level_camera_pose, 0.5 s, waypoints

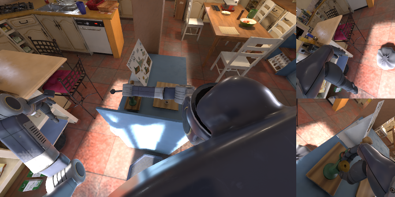R -132 672 485, 1 100 0, -7 0 100, 27, tips 14 26 124, 24 67 125, 5 68 125, -10 43 56, -22 42 51. L -451 454 234, 0 100 0, 58 0 -81, 96, tips 15 12 123, 21 -106 124, 4 -106 125, -13 -107 122, -28 -104 102. Base. Head -36 56. Camera 1663, 0 83 56, 100 0 0
R467668371501600500493500600027t500500500i500500500m500500500r500500500l500500500 L387614308500600500558500419096t500500500i500500500m500500500r500500500l500500500 B500500500 E500500

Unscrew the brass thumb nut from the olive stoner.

R467668371501600500477500597012t503534487i497485495m501485494l501499501
